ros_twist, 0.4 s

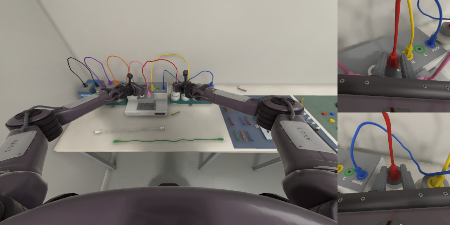R 777 -54 174, 85 31 -42, 34 -94 0, 26. L 769 165 150, 74 -52 -43, -58 -82 0, 26. Base. Head 0 52. Camera 133 1 674, 61 0 -79, 0 -100 0

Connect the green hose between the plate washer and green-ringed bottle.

right_twist: {linear: {x: -0.084, y: -0.031, z: 0.038}, angular: {x: -0.02, y: 0.00, z: 0.04}}
right_gripper: {position: 0.026}
left_twist: {linear: {x: -0.074, y: 0.052, z: 0.043}, angular: {x: 0.02, y: 0.00, z: -0.03}}
left_gripper: {position: 0.026}
cmd_vel: {linear: {x: 0.000, y: 0.000}, angular: {z: 0.000}}
head: {pan: 0.00, tilt: 0.00}
